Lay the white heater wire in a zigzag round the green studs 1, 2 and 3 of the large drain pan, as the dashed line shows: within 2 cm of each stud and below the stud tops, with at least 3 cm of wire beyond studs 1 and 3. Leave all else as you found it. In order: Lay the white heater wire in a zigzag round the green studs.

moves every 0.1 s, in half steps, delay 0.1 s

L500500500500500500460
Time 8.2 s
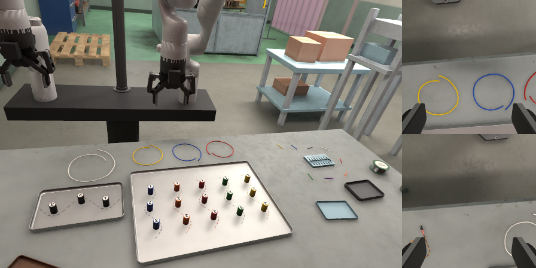C533 R389585419500600500598500519085e329487467 L487596436500600500598500519085e522488501

L485504492500492500460
L460512482500478500460
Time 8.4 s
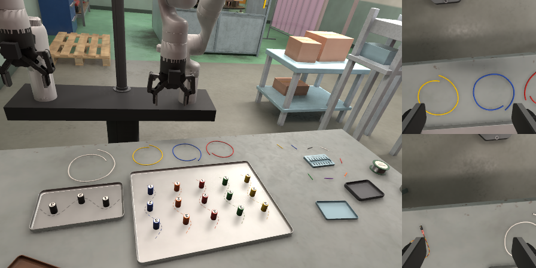C533 R389584419500600500598500519085e329487467 L487596436500600500598500520085e522488501

L444520476500468500500
L442522476500466500460
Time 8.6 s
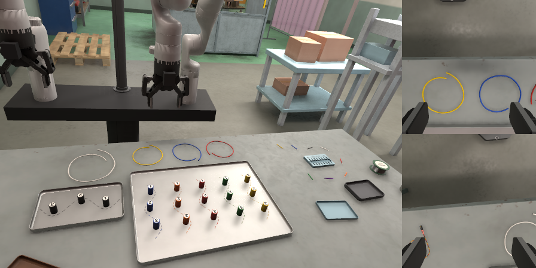C533 R389585419500600500598500519085e329487467 L481598434500600501595500530075e519489498

L442520474498466500460
L440520476498466500460
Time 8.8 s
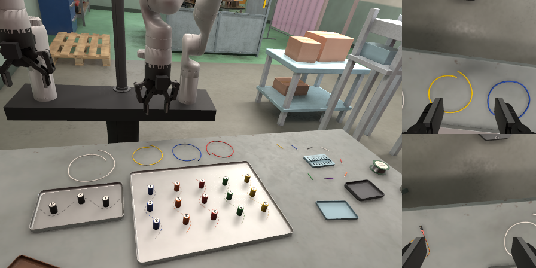C533 R389585419500600500598500519085e329487467 L473601430500600500589500546040e512492492

L442520476500466500500
L442522474500466500500
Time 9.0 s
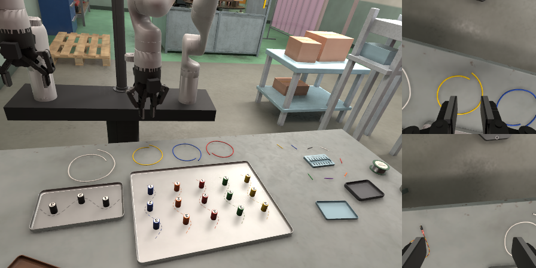C533 R389584419500600500598500519085e329487467 L468602428500600500584500555018e510493490

L442522474498466500500
L442524476498466500500
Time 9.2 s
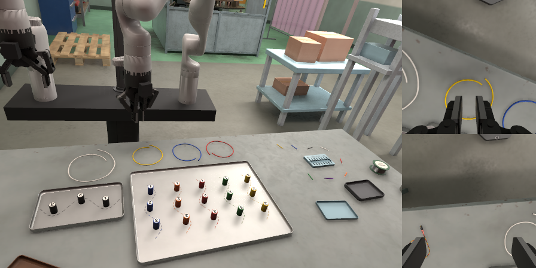C533 R389585419500600500598500519085e329487467 L462605425500600500575500566014e505496486

L444526476500466500500
L444528474500466500500
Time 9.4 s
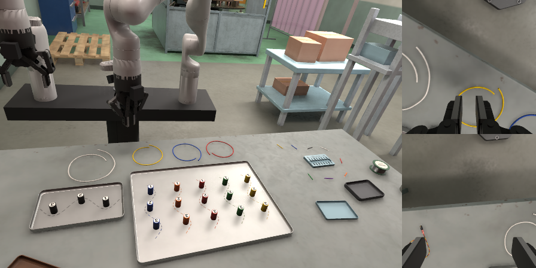C533 R389584419500600500598500519085e329487467 L455608423500600500566499575014e499498483

L444528474498466502500
L444530476498466502500
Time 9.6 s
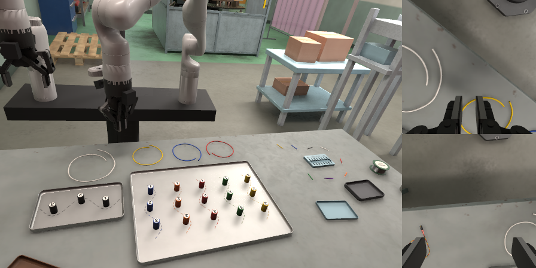C533 R389585419500600500598500519085e329487467 L447612419500600501552500585014e491504478

L450534477498466500500
L452538479500468500500
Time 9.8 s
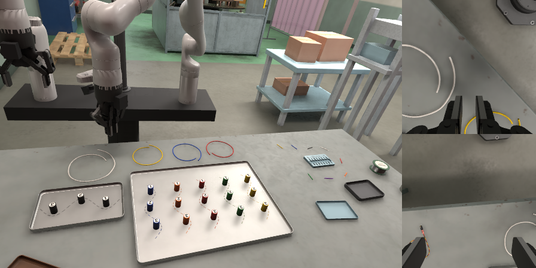C533 R389584419500600500598500519085e329487467 L443614417500600500543500590014e488505477

L467530486500476500500
L486512495
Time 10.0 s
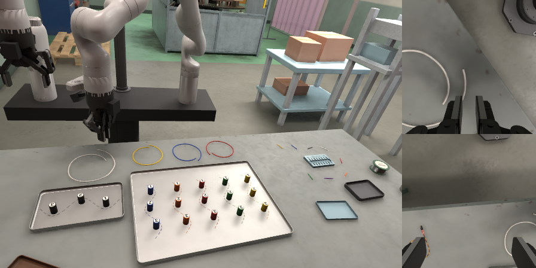C533 R389585419500600500598500519085e329487467 L438619415500600501532499595014e483510474

hold
hold
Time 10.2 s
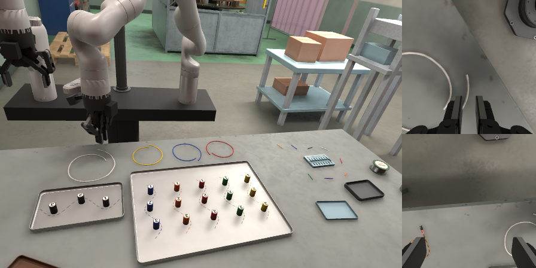C533 R389585419500600500598500519085e329487467 L437619415500600501530499595014e481511473

L500504500
L500522500498498500500
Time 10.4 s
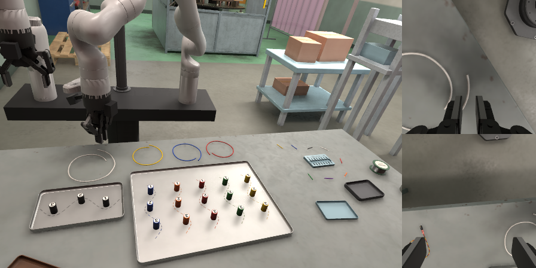C533 R389585419500600500598500519085e329487467 L437619415500600500530500595014e481511473

L500540504500496500500
L500542504
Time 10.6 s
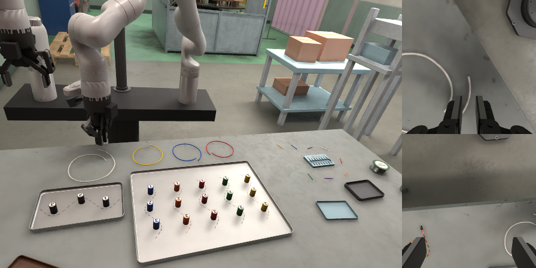C533 R389584419500600500598500519085e329487467 L437622415500600500529500596014e481511473

L500530500
L498522500
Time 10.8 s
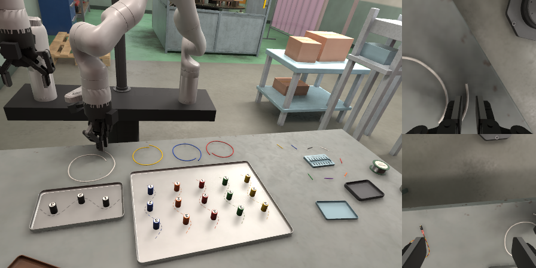C533 R389584419500600500598500519085e329487467 L437627415500600500528500596014e481513471

L500520502
L500510500
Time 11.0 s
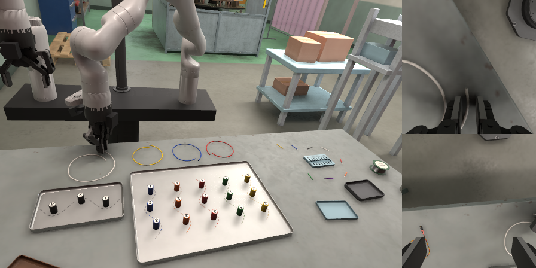C533 R389585419500600500598500519085e329487467 L437629415500600501528499596014e480514471

hold
hold
L500506500500498500493
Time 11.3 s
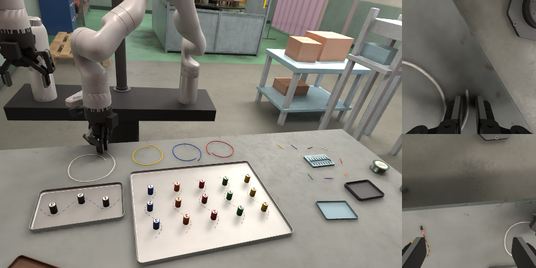C533 R389584419500600500598500519085e329487467 L437629415500600500528500596014e480514471

L500506500500498500493
L500506500500500500493
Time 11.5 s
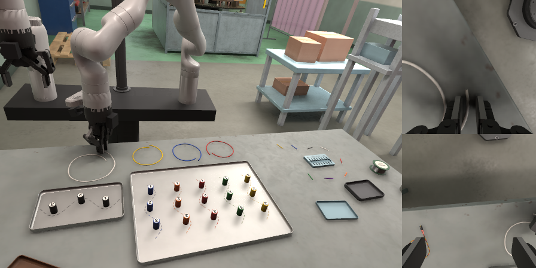C533 R389584419500600500598500519085e329487467 L437629415500600500528500596014e480514471

hold
L500506500500500500490
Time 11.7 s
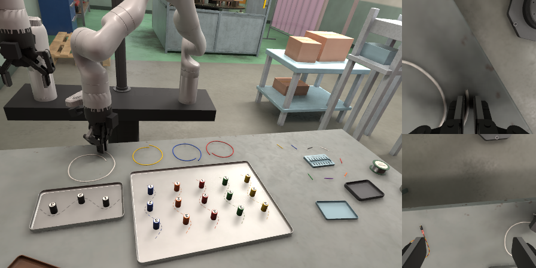C533 R389584419500600500598500519085e329487467 L437629415500600500528500596005e480514471

hold
hold
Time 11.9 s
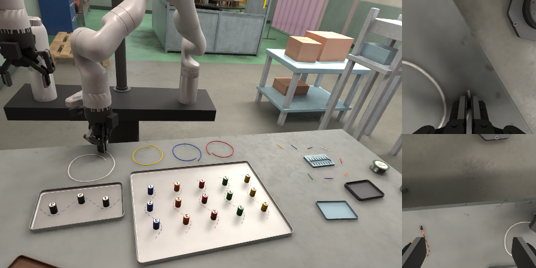C533 R389584419500600500598500519085e329487467 L437629415500600500528500596005e480514471

hold
hold
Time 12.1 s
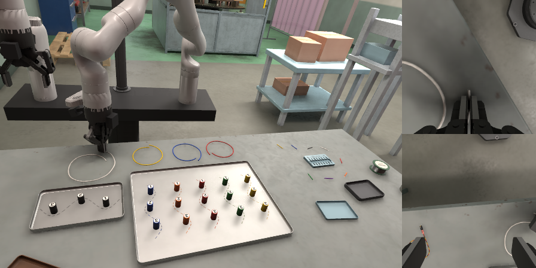C533 R389584419500600500598500519085e329487467 L437629415500600500528500596002e480514471

hold
L505490494
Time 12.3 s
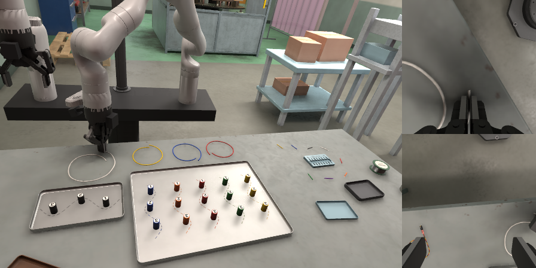C533 R389584419500600500598500519085e329487467 L437629415500600500528500596002e480514471

L507462489500496502500
L512430479499488506500
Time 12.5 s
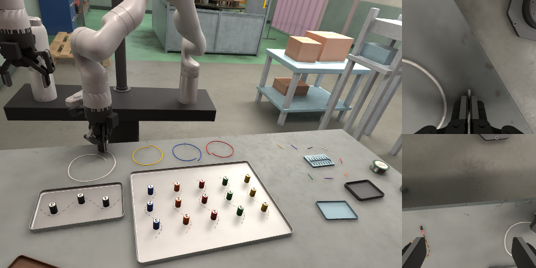C533 R389585419500600500598500519085e329487467 L438628415500600500527500596002e480514471

L515412473503478510500
L521416468505470513500
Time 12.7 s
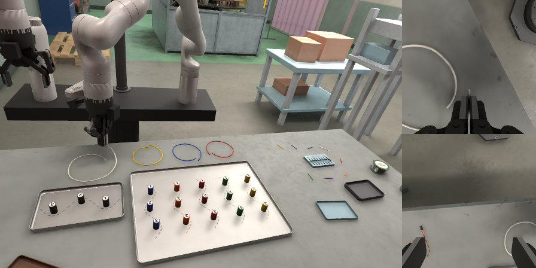C533 R389584419500600500598500519085e329487467 L439616411496600500519501598002e484511473

L526416461503468514500
L529416457501468514500
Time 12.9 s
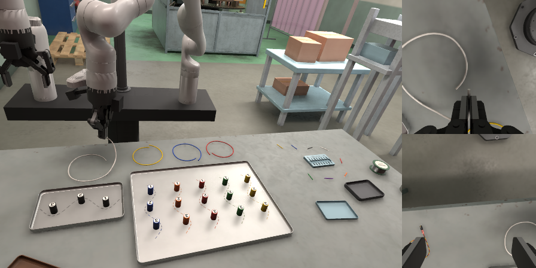C533 R389585419500600500598500519085e329487467 L442607407490600500506501600002e488509473

L531420455501468514500
L533422453501466514500
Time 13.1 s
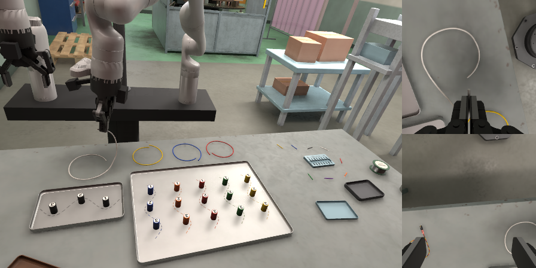C533 R389585419500600500598500519085e329487467 L444600403486599499497501600002e490509473

L533426453499466514500
L537428452496468516500
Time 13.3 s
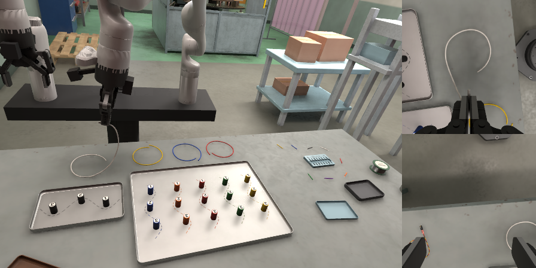C533 R389585419500600500598500519085e329487467 L449589397480598496481501598002e494508473

L541430450494470515500
L548436449493468513500
